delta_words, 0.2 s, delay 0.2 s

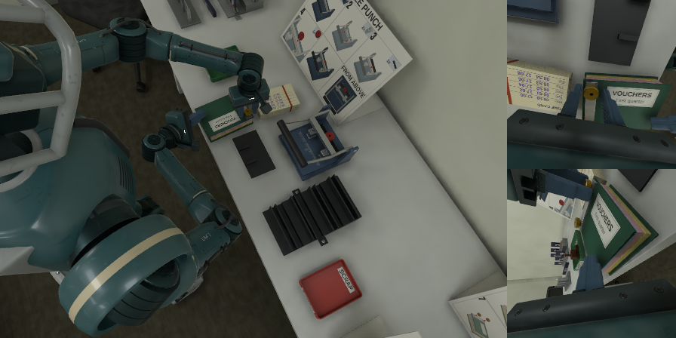R -116 889 542, 53 37 76, 15 84 -52, 0. L 30 883 555, 0 100 1, -94 0 -33, 34. Base. Camera 1745, 5 93 38, 100 -5 0

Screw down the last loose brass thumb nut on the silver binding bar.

R right 2 down 5 near 1 tipnear 1 open 1 L right 1 ccw 44 tipright 1 close 6 B500500500
